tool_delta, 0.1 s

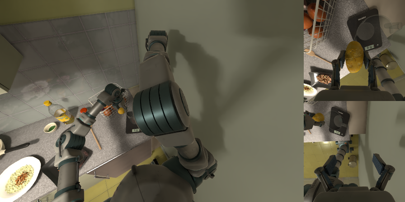R 24 391 435, 0 100 0, 88 0 48, 96. L -218 648 425, 2 100 6, 96 0 -27, 49. Base. Camera 859, 0 79 62, 100 0 0

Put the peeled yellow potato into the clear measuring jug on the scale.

R500501500500500500500 L527538502500496500497 B500500500
